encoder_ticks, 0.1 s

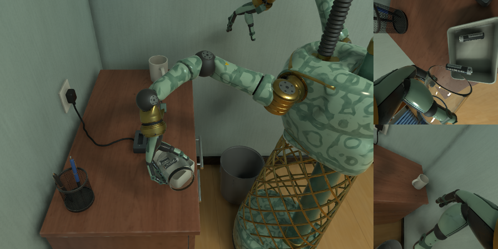R joints 149 5 86 88 112 89 -98, 327 41 289, 0 0 -100, 100 0 0, 81, tips 13 -10 103, 18 89 104, 3 90 105. L joints 107 18 -88 80 -133 72 139, 178 502 108, -71 -33 -62, -22 -74 63, 71, tips 14 4 105, 17 -82 107, 3 -77 106. Torso joints 578. Camera -199 848 729, 51 -54 -67, -72 -70 1
3745,2105,3031,3053,3322,3061,938,81,13,-10,103,18,89,104,3,90,105,3269,2254,1051,2953,534,2869,3634,71,14,4,105,17,-82,107,3,-77,106,578

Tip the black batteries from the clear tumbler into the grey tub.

3745,2105,3031,3053,3322,3061,939,81,13,-10,103,18,89,104,3,90,105,3237,2234,1045,2943,521,2880,3661,56,16,-34,103,17,-63,109,3,-66,104,578
